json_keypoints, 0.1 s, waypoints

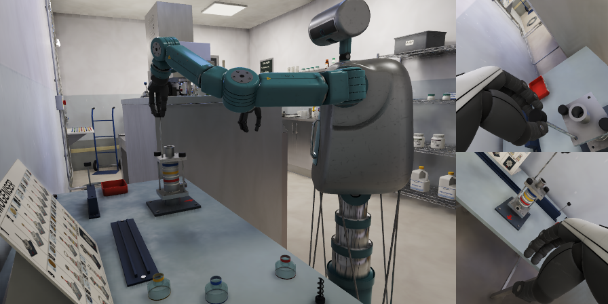R 421 -129 258, 0 0 -100, 71 71 0, 38, tips 14 20 124, 24 73 125, 7 73 125. L 640 258 351, 0 -2 -100, -83 55 -1, 17, tips 16 -31 124, 24 -63 125, 6 -64 125. Base. Camera 90 1162 393, 32 -93 -18, -95 -32 -3
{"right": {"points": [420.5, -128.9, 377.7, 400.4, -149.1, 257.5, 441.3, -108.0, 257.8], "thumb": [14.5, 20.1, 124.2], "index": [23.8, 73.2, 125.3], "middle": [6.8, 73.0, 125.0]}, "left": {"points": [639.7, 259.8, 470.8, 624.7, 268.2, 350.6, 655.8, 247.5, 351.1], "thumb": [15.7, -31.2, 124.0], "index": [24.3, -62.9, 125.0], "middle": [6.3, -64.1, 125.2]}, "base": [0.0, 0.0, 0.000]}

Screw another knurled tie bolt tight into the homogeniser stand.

{"right": {"points": [420.8, -128.4, 377.8, 400.6, -148.7, 257.7, 441.6, -107.5, 258.0], "thumb": [13.7, 20.7, 124.2]}, "left": {"points": [639.9, 260.3, 462.4, 631.1, 264.6, 342.3, 649.6, 252.3, 342.6], "thumb": [15.7, -42.5, 120.9], "index": [23.6, -59.0, 123.9], "middle": [6.0, -56.4, 122.5]}, "base": [-0.1, -0.2, 0.000]}
